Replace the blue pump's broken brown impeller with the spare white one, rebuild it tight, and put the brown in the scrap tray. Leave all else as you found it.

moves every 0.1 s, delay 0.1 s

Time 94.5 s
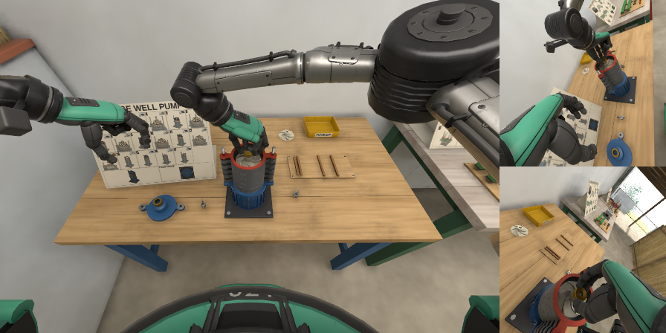C551 R496593339500600500599500511019t516531624i524564625m506565625r490540559l479540554e546524306 L430576325500600500430500429057t515489624i524418625m506418626r490460566l479461559e369533237 E500549

R500499500500452500500t501518494i498489497m500489496r500501498e526481499
R500499499500439500500
R501499499500437500500e544477493
R501499499500437500500r500501499l500501499
R500499500500436500500e553487487
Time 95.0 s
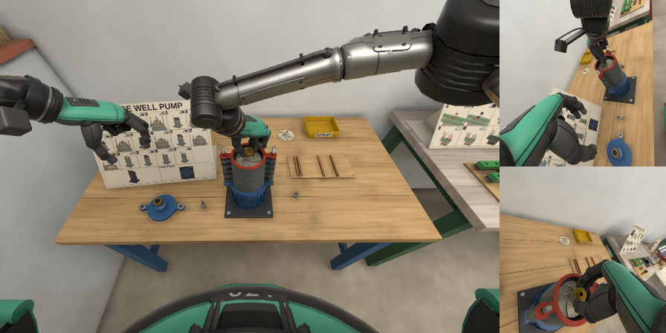C551 R496593339500600499554500584019t516531624i524563625m506565625r490541557l478541552e564514303 L430575325500600500430500429057t515489624i524418625m506418626r490460566l479461559e369533237 E500549

R500499500500436501500
R501499499500437501500e550497482
R501499499500444501500
R500499500500450500500e527496486
R500500500500455500500e515494490
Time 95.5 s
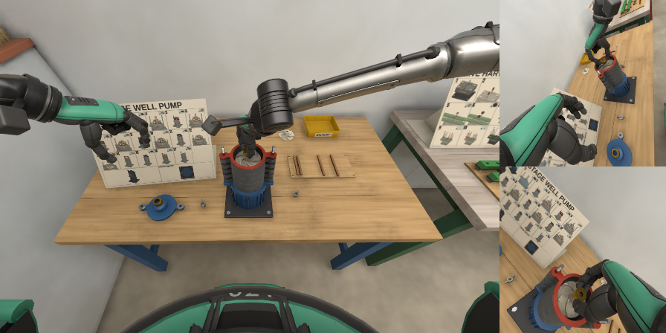C551 R496593339501600499453501588019t516530624i524563625m506565625r490542556l478541551e586512296 L429576325500600500430500429057t515489624i524418625m506418626r490460566l479461559e369533237 E500549

R500499500500460501500
R500499501500464501500
R499499501500465501500e513528501
R500499501501463500500e513546503
R501500501500460500500
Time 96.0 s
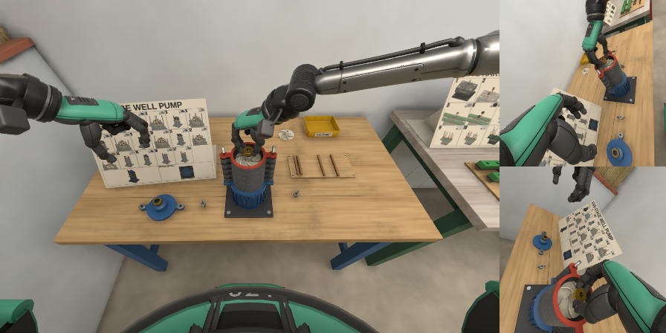C551 R496593339501600500411501545019t516529624i524562625m506564625r490542556l478541551e590516294 L430576325500600500430500429057t515489624i524418625m506418626r490460566l479461559e369533237 E500549

R500500501500457500500
R500500501500451500500
R500500501500443500500
R500500501500437499500e449515522
R499500501500435499500
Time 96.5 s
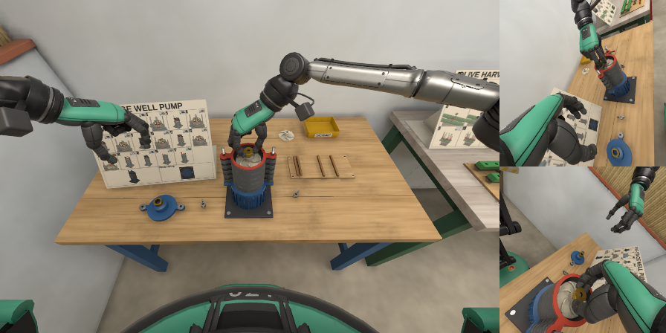C551 R496593339500600501406501467019t517530624i524563625m506564625r490542556l478541551e584535300 L430576326500600500430500429057t515489624i524418625m506418626r490460566l479461559e369533238 E500549

R499500501500435499500e435502516
R499500500500436499500
R499500500500436498500e436495504
R499500500500436498500t499520493i499491497m499492496r500501499
R499499500500450498500
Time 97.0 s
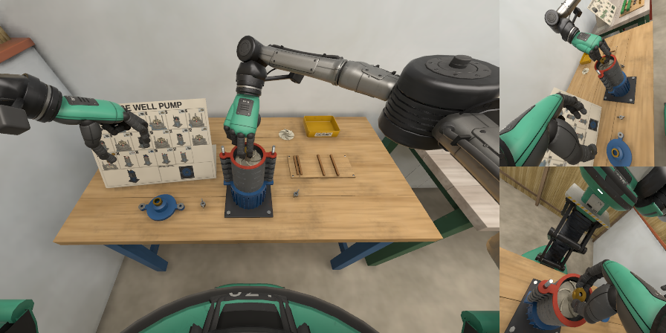C551 R496593339498600501488500401019t517530624i524563625m506563625r490542556l478541551e554536307 L429575325500600500430500429057t515489624i524418625m506418626r490460566l479461559e369533237 E500549

R499499499500474498500
hold
Rt498519494
R499499499t498518494
Rt499509498i499496499m500496499
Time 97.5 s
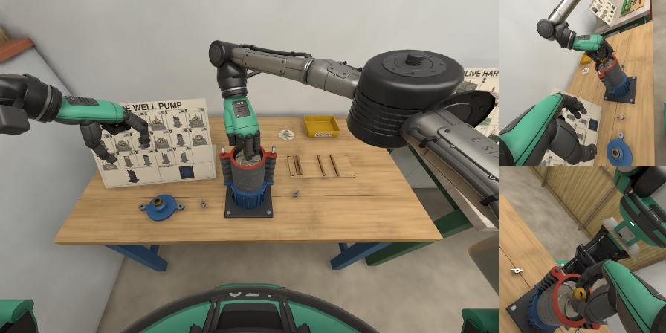C551 R496593339499600500532500405019t517530624i524563625m506564625r490543556l478541551e544535306 L429575325500600500430500429057t515489624i524418625m506418626r490460566l479461559e369533237 E500549

Rt501500500i500501500m501500500
Rt500499500m500501500
Rt500499500i500502500m500502500
Rt499498500i500502500m499502500
Rt499497500i500503500m500503500
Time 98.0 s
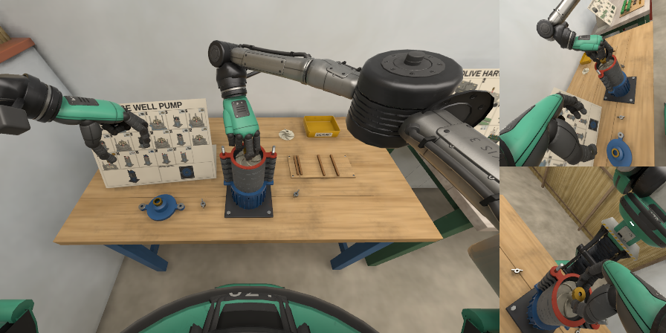C551 R496593339499600500533500405023t518528624i525566625m506566625r490543556l478541551e544535306 L430576325500600500430500429057t515489624i524418625m506418626r490460566l479461559e369533237 E500549

Rt498495500i500505500m500505500r500499502l501498502
Rt498496500i499504500r500498506l501498505
Rt498497500i499503500r500499505l500499504
Rr500499503l500499503
R500500500500516500500r500498503l500500502
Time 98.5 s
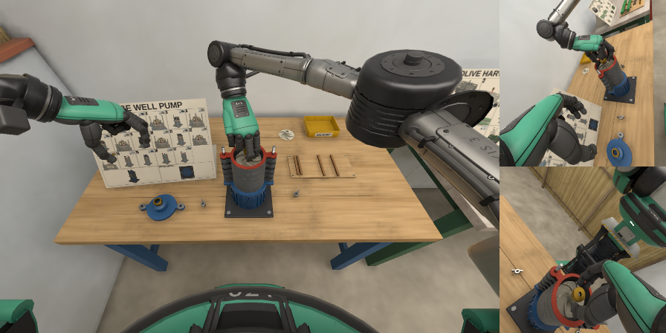C551 R496593339500600500533500405033t516523624i524571625m506571625r490541560l479540555e544535306 L430576325500600500430500429057t515489624i524418625m506418626r490460566l479461559e369533237 E500549

R501500500501540500500r500498504e528502503
R502501501500557500500l500500502
R502499501500563501500e559502498
R502499500500565501500r500501501l500500502
R502498499500565501500r500501501e567497487
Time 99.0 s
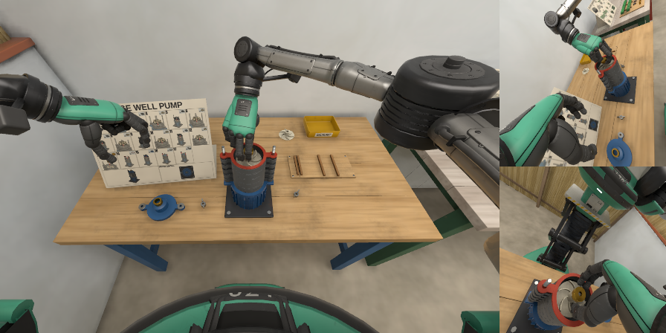C551 R496593339501600501456501410034t516522624i524571625m506571625r490539565l478539558e566536305 L430576325500600500430500429057t515489624i524418625m506418626r490460566l479461559e369533237 E500549

R501499499500565502500
R500499499500565502500l501500501e556486479
R500498499500559502500e543477480
R500498499500550502500
R499498499500544502500e516468488
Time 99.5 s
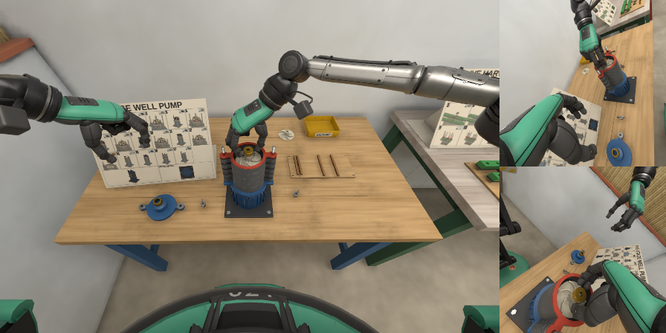C551 R496593339502600500401502488034t516522624i524571625m506571625r490540566l479539559e587531298 L429576325500600500430500429057t515489624i524418625m506418626r490460566l479461559e369533237 E500549

R499500499500540501500
R499498499501537501500
R499499499501534501500e490463496
R500499499500534500500
R500500499499537500500
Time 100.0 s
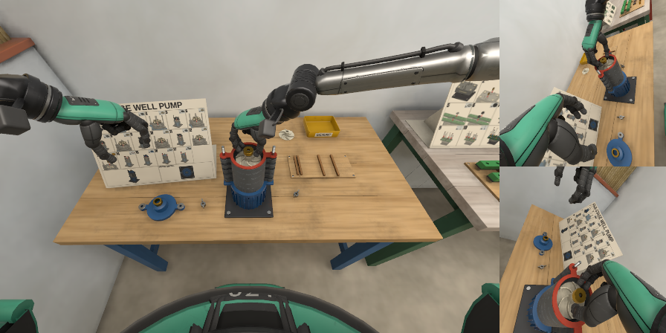C551 R496593339500600500416500554034t516522624i524571625m506571625r490540566l479539560e589514294 L430576325500600500430500429057t515489624i524418625m506418626r490460566l479461559e369533237 E500549

R499500500500542500500
R499499500500546500500
R499499501500553500500e468498514
R499500501500559500500
R499500501500563500500e447500516
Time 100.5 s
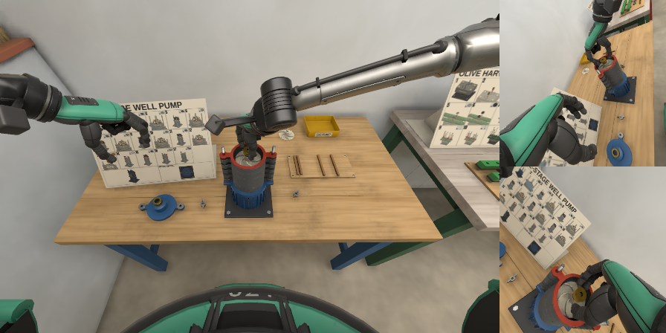C551 R496593339500600499475501597034t516522624i524571625m506571625r490540566l479539560e580510298 L429575325500600500430500429057t515489624i524418625m506418626r490460566l479461559e369533237 E500549

R499500499500565499500
R500500499499565499500
R499500499499565499500e451518509
R500500499499565500500
R499500498499562500500t499502500i500498500m501498500
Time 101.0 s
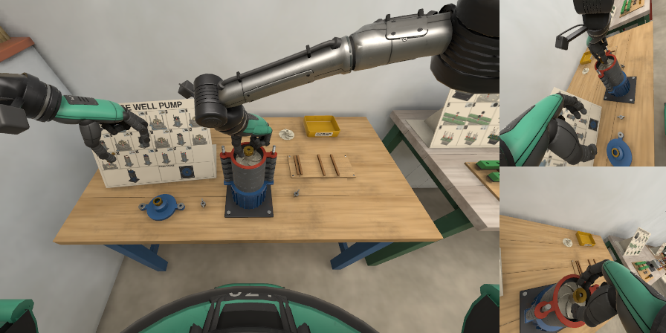C551 R496593339499600501583500556034t516522624i524571625m506571625r490540566l479539560e551516305 L430575325500600500430500429057t515489624i524418625m506418626r490460566l479461559e369533237 E500549

R500501498498542499500t499504500i500495500m501495500
Rt500504500m500495500
R500500499499503500500t500504500i500495500m500495500
Rt500504500i500495500m499500500
Rt500504500i500499500
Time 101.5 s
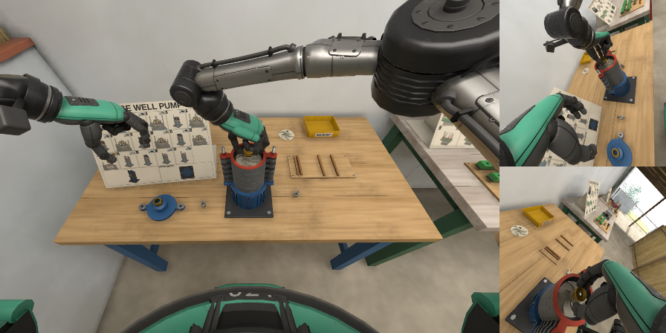C551 R496593339500600500599500511026t515526624i524567626m506567626r490540566l479539560e545522305 L430576325500600500430500429057t515489624i524418625m506418626r490460566l479461559e369533237 E500549

Rt500504500m500501499
Rt500499500i500498499m500499499
Rt500506499i499493499m500495499l500500499
Rt501513496i498490498m500491498r500500497l500500497
Rt502519494i498487497m500489497
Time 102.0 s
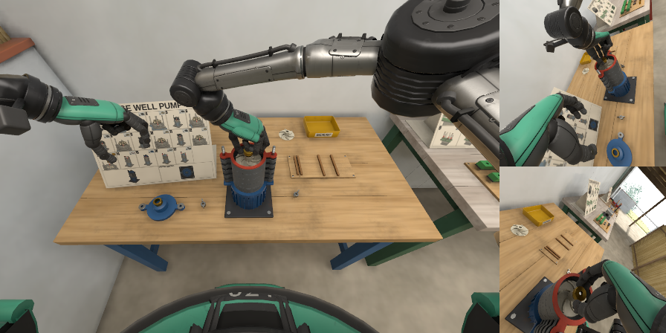C551 R496593339500600499599500511022t515529624i524566626m506567625r490540566l479539559e546522305 L430576325500600500430500429057t515489624i524418625m506418626r490460566l479461559e369533237 E500549

Rt502519493i498488496m500490496r500500497
Rt501516495i498489497m500492497r500500497l501501498
Rt501512496i498492497m500494497l501501498
Rt501514495i498490497m500493497r500500497l501501498
R500499499500497500500t501517494i498489496m500491496r500500497l500500498
R500499499500478500500t502519494l500500498e511489499
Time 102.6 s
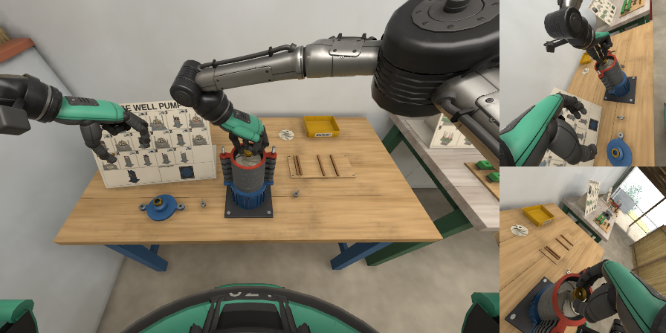C551 R496593339500600499599500511019t515531624i524565626m506566625r491540560l479540554e546522305 L430576325500600500430500429057t515489624i524418625m506418626r490460566l479461559e369533237 E500549

R500499499501454500500i498488497r499501497l500500498
R500499499501440500500t501518494l500501498e535474495
R500499499500436500500
R500499499500436500500
R500499500500436500500r500502499l500501499e552488488
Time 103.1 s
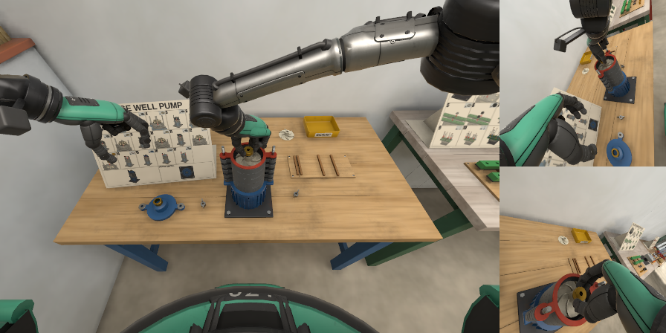C551 R496593339500600500556500583019t515531624i524565626m506566625r490541557l479541552e563512303 L430575325500600500430500429057t515489624i524418625m506418626r490460566l479461559e369533237 E500549

R500499499500437500500
R500499499500438500500e550497483
R500499499500443500500
R500499499500449501500e529495485
R500499499500454501500
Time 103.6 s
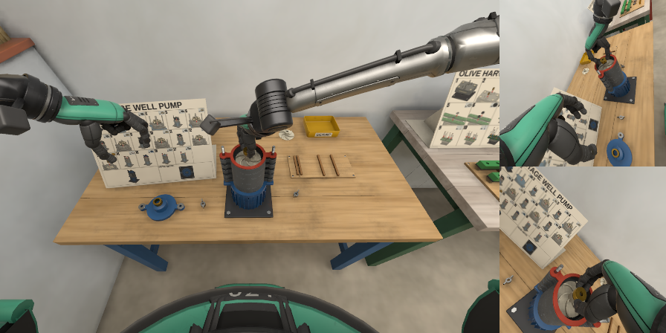C551 R496593339501600500463501593019t515531624i524564626m506566625r490543556l478542551e582510297 L429576325500600500430500429057t515489624i524418625m506418626r490460566l479461559e369533237 E500549

R500499499500460501500
R499498500500465501500
R499499500500467500500e512526502
R500499500500465500500
R500499500500462500500
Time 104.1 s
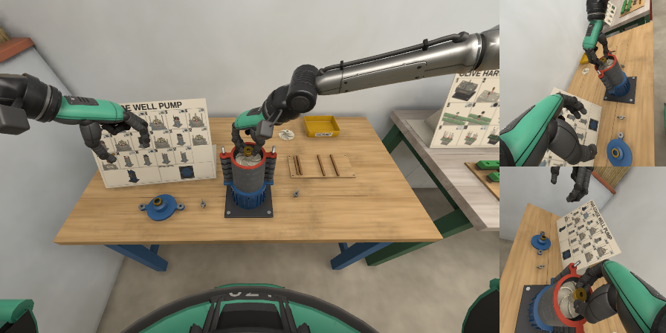C551 R496593339501600500409501542019t514530624i524563626m506565625r490543556l478542551e590518294 L430576325500600500430500429057t515489624i524418625m506418626r490460566l479461559e369533237 E500549

R500499501500460500500t503517495i499492497m500492498
R500499500500456500500t503519493i499491496m499492497
R500500500500448500500e470525518
R500500500500440500500
R499499500500436500500t501519494e445512521
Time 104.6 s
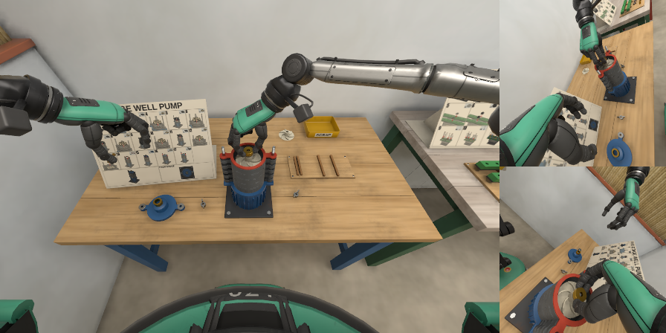C551 R497593339501600500403501475019t516531624i524563625m505565625r490543556l478542551e585531299 L430576325500600500430500429057t515489624i524418625m506418626r490460566l479461559e369533237 E500549

R498499500500435499500
R498499499501435499500
R498499499501435499500e434498507
R499499499501436498500
R499499499501443498500t499520494i498491498
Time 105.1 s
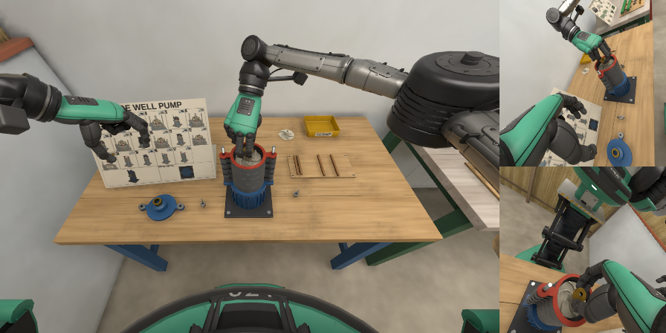C551 R496592339498600500480500402019t517530624i524563625m505564624r490543556l478542551e556535306 L429575325500600500430500429057t515489624i524418625m506418626r490460566l479461559e369533237 E500549

R499499498500465498500
hold
Rt498520493m501494498
hold
R500499499500500500500
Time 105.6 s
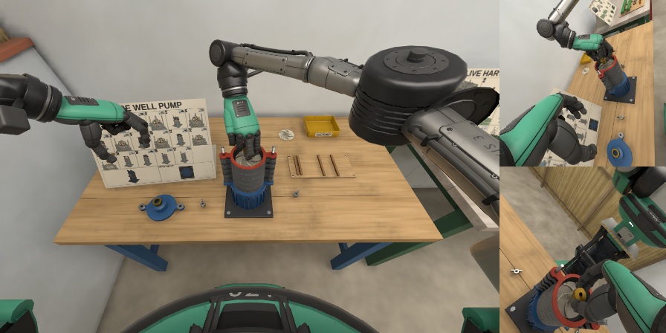C551 R496592339499600499532499405019t517530624i524563625m505564624r490543556l478542551e544534306 L430576325500600500430500429057t515489624i524418625m506418626r490460566l479461559e369533237 E500549

hold
hold
Rt497520493
Rt498515495i499493498m500495498
Rt499505498i500498499m500498499
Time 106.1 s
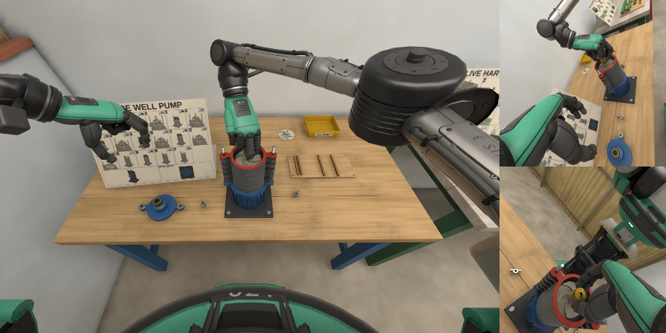C551 R496592339498600498532499405019t516530624i524563625m506564625r490543556l478542551e544534306 L430576325500600500430500429057t515489624i524418625m506418626r490460566l479461559e369533237 E500549

Rt501500500i500501500m500501500
Rt501499500i500502500
Rt500499500i500502500m500502500
Rt499499500i500503500m500503500
Rt499496500i500507500m500506500r500499501l500499501
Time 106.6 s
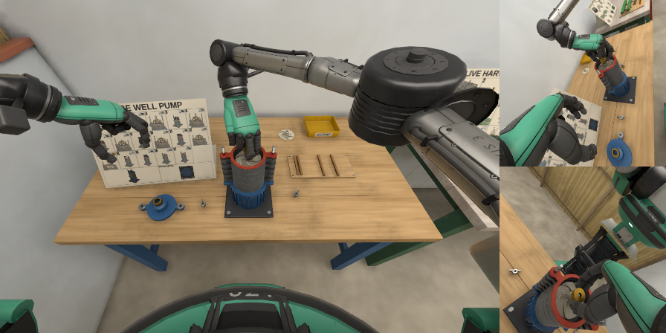C551 R496592339498600498532499405024t518526624i524565625m506565625r490543556l478542551e544534306 L430575325500600500430500429057t515489624i524418625m506418626r490460566l479461559e369533237 E500549

Rt498495500r500497503l500500503
Rt498496500r500498506l500499503
Rt499499500r500499504l501498506
R500500500501504499500r500500503l500498503
R500500500502525499500r500500502l500500503
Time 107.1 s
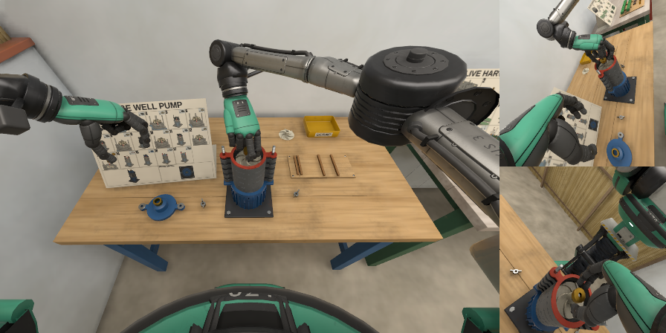C551 R496592339498600499532499405035t515522625i524571625m506571625r490540561l478541555e544534306 L430575325500600500430500429057t515489624i524418625m506418626r490460566l479461559e369533237 E500549

R500500500501548499500r500500502l500500502e535504502
R501500500500561500500r500500502
R502500500499564501500r500500502e562502495
R502499499500565501500r500500502l501500501
R501498499500565501500r500500502e566495484
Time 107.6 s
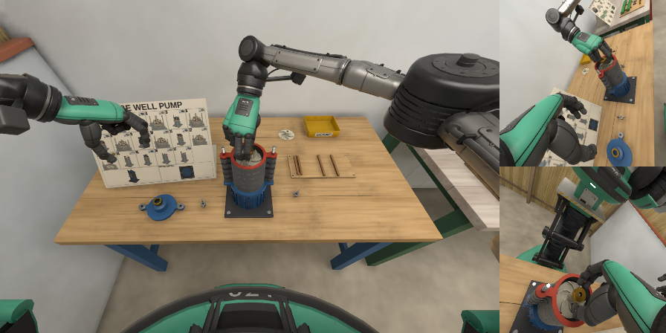C551 R496593339501600501458501409034t516522624i524572625m506571625r490540564l478540558e562535306 L430576325500600500430500429057t515489624i524418625m506418626r490460566l479461559e369533237 E500549

R500498499500564502500l500499501
R500499499500563502500l500499501e550483479
R500499499500556502500e535474482
R499498499500547502500
R499499499500542502500e511466489 Le500500501
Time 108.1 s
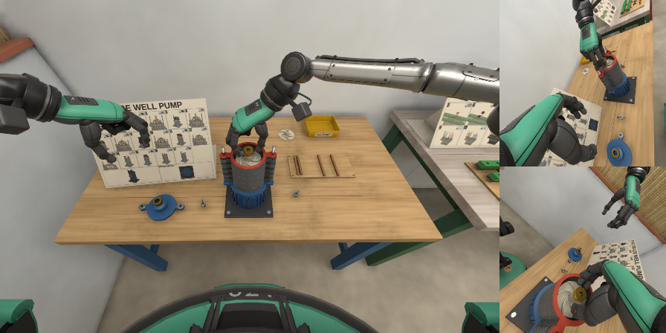C551 R496593339502600500400502503034t516522624i524572625m506571625r490540566l479539560e590526296 L429575325500600500430500429057t515489624i524418625m506418626r490460566l479461559e369533237 E500549

R499499499500539501500
R499499498500536501500e496469495
R499500498500534500500e499489498
R500500499500536500500e499505502
R501499501500541500500
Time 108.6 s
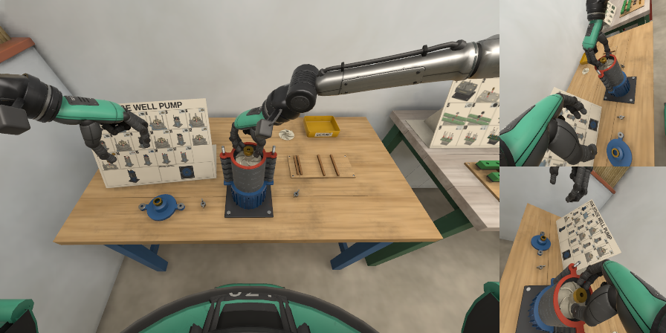C551 R496593338501600499418501558034t516522624i524572625m506571625r490540566l479539560e590515294 L430576325500600500430500429057t515489624i524418625m506418626r490460566l479461559e369533237 E500549

R500499501501546500500
R499500500500551500500
R498500500500558500500e461499518
R499500501500563500500
R499500500500564499500e443505518
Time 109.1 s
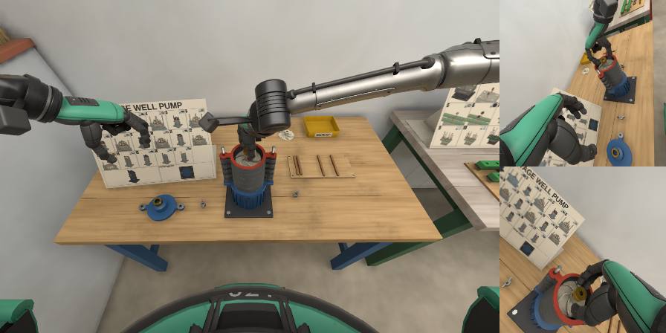C551 R496593339499600499488501599034t516522624i524572625m506571625r490540566l479539560e581517299 L429576325500600500430500429057t515489624i524418625m506418626r490460566l479461559e369533237 E500549

R500500499499564499500
R500500499499564499500e447515511
R500500499499565499500 Le500501500
R499501499498565499500e451507502
R499497499499551499500t499505500i499495500m500496500e462495498
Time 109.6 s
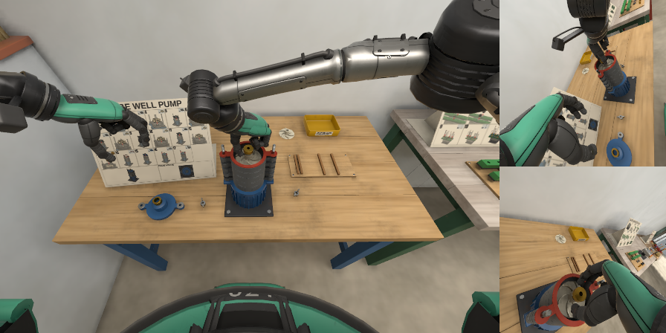C551 R496592339499600500584501555034t516522624i524572625m506571625r490540566l479539560e556522306 L430575325500600500430500429057t515489624i524418625m506418626r490460566l479461559e369533237 E500549

R500500498499527499500
Rt500505500i500495500m500496500
Rt500505500i500499500m500496501
R500500500t500505500i500501500m500496501
Rt500502500i500501500m500495500
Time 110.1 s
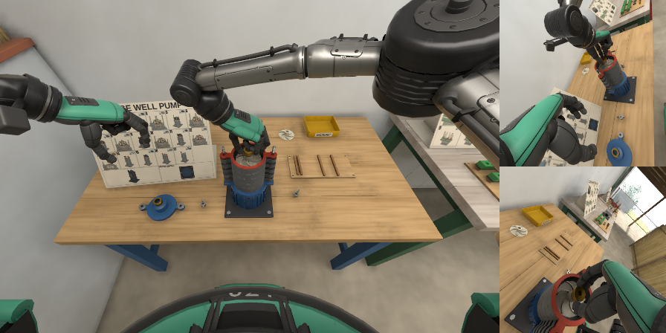C551 R496592339500600500599500511024t515528625i524567626m506567625r490540566l479539560e546522305 L430576325500600500430500429057t515489624i524418625m506418626r490460566l479461559e369533237 E500549

Ri500499500m500499500
Rt501508498i499495499m500495498r500500499l500500499
Rt501515496i499492498m500492497r500500497l501500497
Rt501513496m500493497
Rt501514495i499493498m500493497r500500497l501501497
Rr500500497l501500497
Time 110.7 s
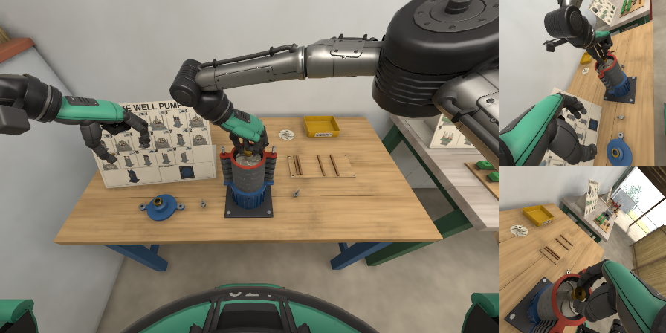C551 R496592339500600500599500511020t515530624i524567625m506564626r490540564l479539558e546522305 L430576325500600500430500429057t515489624i524418625m506418626r490460566l479461559e369533237 E500549

Rt501514496
Rr500500497l500500498
hold
R500499500500487500500r500501497l500500498
R500499500500463500500e517483498
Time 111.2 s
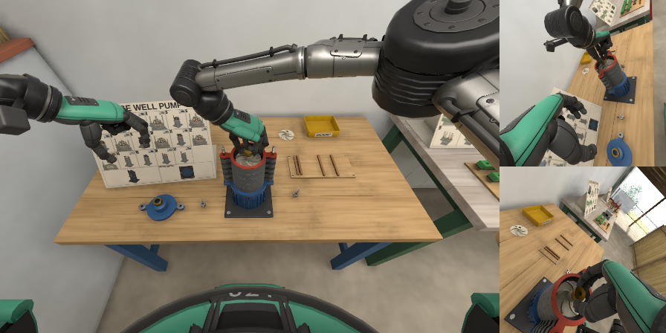C551 R496593339500600500599500512020t515531624i523567625m507564625r490540559l479539554e546522305 L430576325500600500430500429057t515489624i524418625m506418626r490460566l479461559e369533237 E500549

R500499500501444500500l500501498
R500499500501437500500t502514495i499492498m499492496r499501499
R500499500500436500500t502517495i499491498m499491496e545481492
R500499501500436500500t503519494i499490498m499490496r500501499l500501499
R499499500500436500500t503520493i499490497m500490496r500501499e552491486
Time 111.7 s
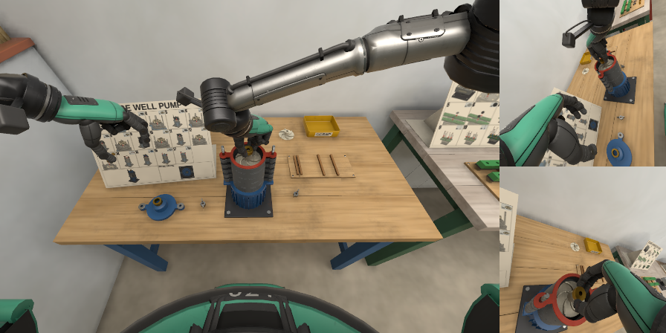C551 R496592339500600500544500590019t515531624i523566625m506564625r490541557l479540552e561513304 L429575325500600500430500429057t515489624i524418625m506418626r490460566l479461559e369533237 E500549

R499499500500436500500l500501499
R499499500500440500500r500502499e546501483
R499499500500447501500e535498484
R499499499500452501500e520492487
R498499499500458501500
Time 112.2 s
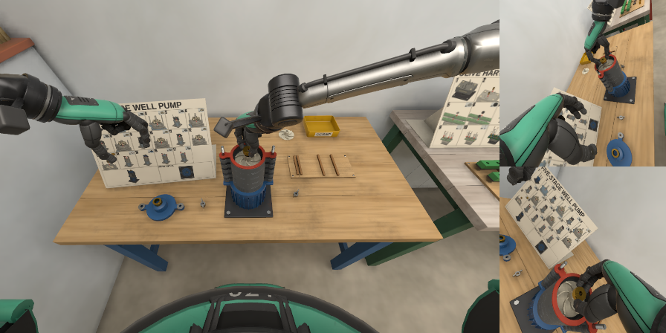C551 R497592339501600499446501584019t515531624i524566625m506563625r490543556l478542551e584511296 L429575325500600500430500429057t515489624i524418625m506418626r490460566l479461559e369533237 E500549

R498499499500462501500
R498498499500465501500e510520501
R498499499500466501500e513535503
R499499499500464500500
R499499499500461500500
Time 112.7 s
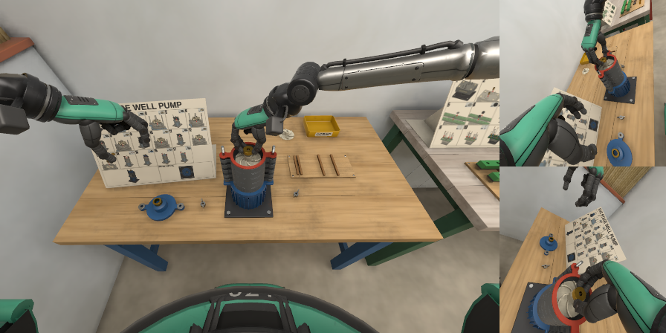C551 R497592339500600500406500535019t515531624i524566625m506563625r490543556l478542551e590516294 L429575325500600500430500429057t515489624i524418625m506418626r490460566l479461559e369533237 E500549

R499499499500458500500
R499499499500451500500e478526514
R499499499500443500500
R499499498500437500500e448515522
R499500498500435500500
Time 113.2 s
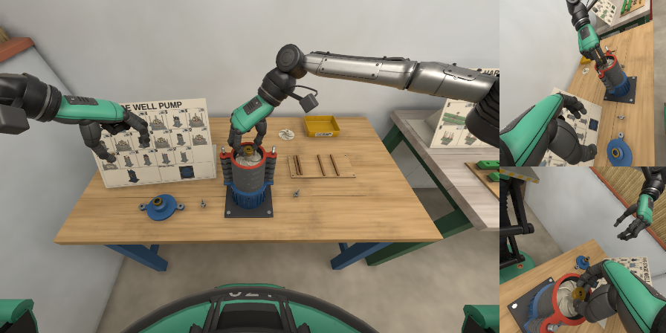C551 R497592339500600501412500453019t515531624i524566625m506563625r490543556l478542551e583532300 L429575325500600500430500429057t515489624i524418625m506418626r490460566l479461559e369533237 E500549

R499499498500435499500e434503515
R499499498500436499500
R500499498501436498500
R500499498501437498500t501520493e447494499
R500499498501455498500
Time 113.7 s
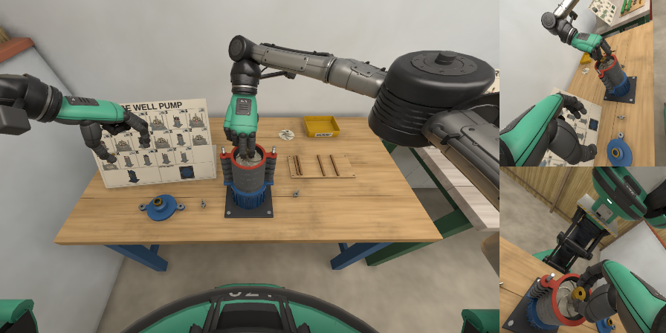C551 R496592339498600500504500400019t516531624i524566625m506563625r490543556l478542551e553535306 L430576325500600500430500429057t515489624i524418625m506418626r490460566l479461559e369533237 E500549

R501499499500479498500
hold
hold
R501500499
Lt500503501i500495500m500498500
Lt500517499i499480496m500487498r499500507l500501504
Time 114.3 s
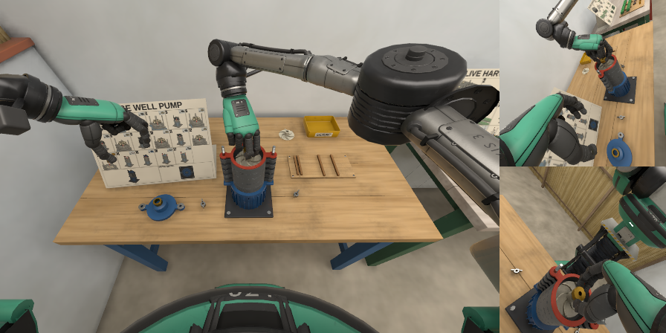C551 R496592339499600499533500406019t515531624i524566625m506562625r490543556l478542551e544533306 L430576325500600500430500429057t515489624i524418625m506418626r490460566l479461559e369533237 E500549

Lt498532494i498464489m499471494r497482537l499498523
Lt499539485i497465486m498462488r495444548l495470544
Lt498530484i498472485m498467486r497417530l490428531
Lm499479488l488420501
Lt501506493r502466492l494445480
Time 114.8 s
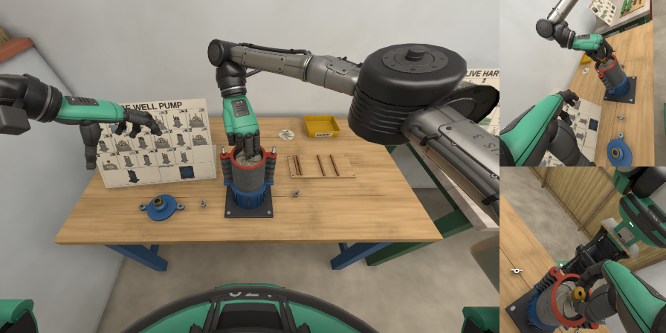C551 R496592339499600499533500405019t515531624i524566625m506562625r490543556l478542551e544533306 L430576325500600500430500429096t513533611i521374610m504376613r486394615l472412606e369533237 E500549

Rt500520493m500492497 Lr501484492l500479483
Ll502494493
R501499499 Ll501498497
R501498500
R501495500
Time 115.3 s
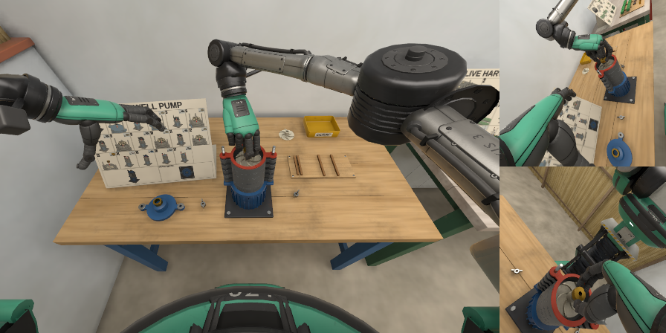C551 R496592339499600499533500405019t514531624i524565625m506563625r490543556l478542551e544533306 L430576325500600500430500429096t515536606i521370607m504370608r487369605l470377586e369533237 E500549

R500492500
R500488500t502515495i499493498m500494497
R501485500t502514497i499494499m500494498
R505480499501503500500t502514496 L504500501500499500500
R510477498500507500500e517486501 L511501502501497499500t500499502i500502502m500502502r501503502l501503503
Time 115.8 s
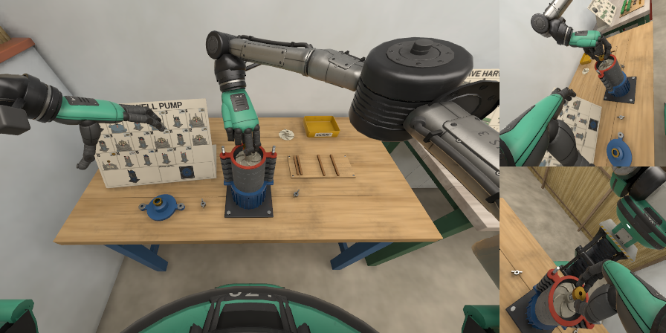C551 R496588339499600500533500405019t514531624i524566625m506564625r490543556l478542551e544531306 L430576325500600500430500429096t515536606i521370607m504370608r487369605l470377586e369533237 E500549

R522480496500516500500e535488501 L525504505502492499500t500493507i500508507m500508507r501508507l502507508
R536487493500525500500t502513496i498492498m500493497e555492499 L539508507502487499500t500488509i500513510m500512510r500513510l502510510
R550494491500534500500t502515495i498491497m500492496e573497493 L553509510503484498500t500489508i500513510m500513509r500512509l501505505
R558500490499539500500t503517494i498490497m500491496e581500483 L560509512503482498500t500492505i500506504m500506504r500506504l500504504
R561502489499542501500t503520493i498489497m500490496e582500473 L563506512503480498500t500495503i500505503m500505503r500504503
